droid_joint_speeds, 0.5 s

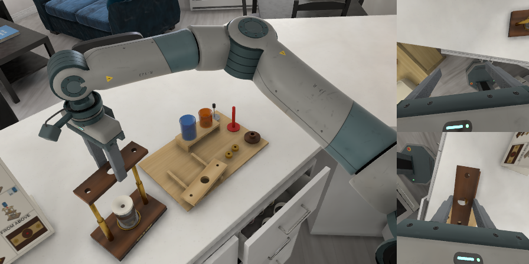R joints 107 24 -95 81 -75 94 -29, 672 -117 287, 0 0 -100, 100 -7 0, 55. L joints 109 46 -96 103 105 -94 57, 589 260 276, 0 0 -100, 0 -100 0, 128. Torso joints 800. Base. Camera 230 130 829, 42 -58 -70, -84 -54 -7

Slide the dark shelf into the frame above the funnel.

[-0.03, -0.05, -0.01, -0.15, -0.03, 0.00, -0.10, 0.62, 0.00, 0.00, 0.00, 0.00, 0.00, 0.00, 0.00, 0.00, 0.000, 0.000, 0.000, 0.000]
